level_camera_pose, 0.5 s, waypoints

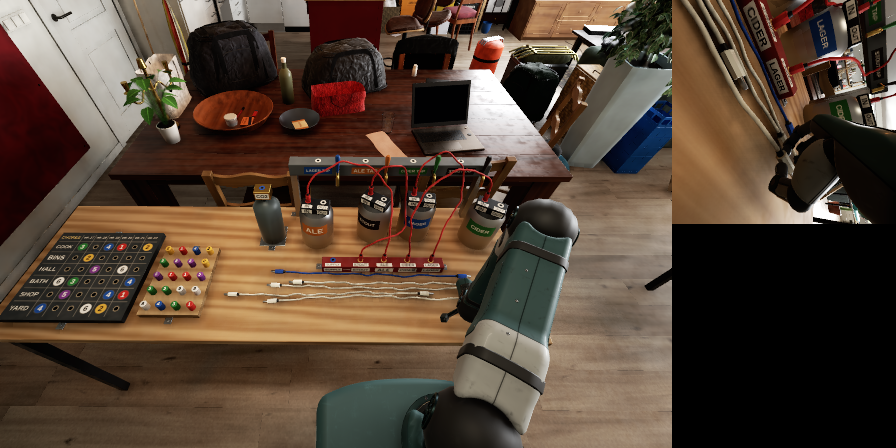R 445 930 467, 46 89 2, 4 -4 100, 1, tips 18 35 105, 21 59 108, 6 43 67. Base. Camera 949, 0 76 65, 100 0 0
R611733367546589502504496600001t500500500i500500500m500500500 B500500500

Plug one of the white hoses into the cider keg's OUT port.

R611732367546589502504496600000t501509496i500489494m500501496
